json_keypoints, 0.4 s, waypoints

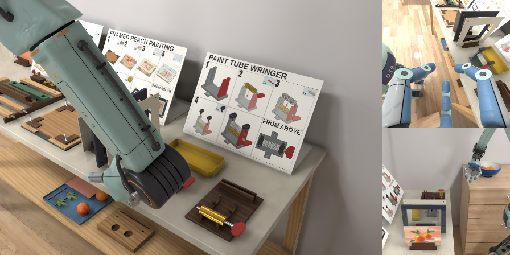R 313 -95 218, 11 80 -59, 90 -34 -29, 42, tips 0 -33 147, 23 14 147, -24 14 147. Base. Camera 63 -639 697, 55 66 -52, 77 -64 0
{"arm": {"points": [300.0, -190.7, 288.9, 285.2, -84.5, 226.7, 340.7, -105.4, 208.6], "thumb": [0.0, -32.6, 146.8], "index": [23.5, 13.7, 146.9], "middle": [-23.5, 13.7, 146.9]}, "base": [0.0, 0.0, 0.000]}

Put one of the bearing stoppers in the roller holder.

{"arm": {"points": [353.3, -147.7, 315.6, 332.1, -65.4, 229.7, 358.7, -71.8, 221.8], "thumb": [0.0, -15.3, 141.3], "index": [4.1, 2.0, 138.4], "middle": [-4.0, 2.0, 138.4]}, "base": [-0.7, 0.1, 0.000]}
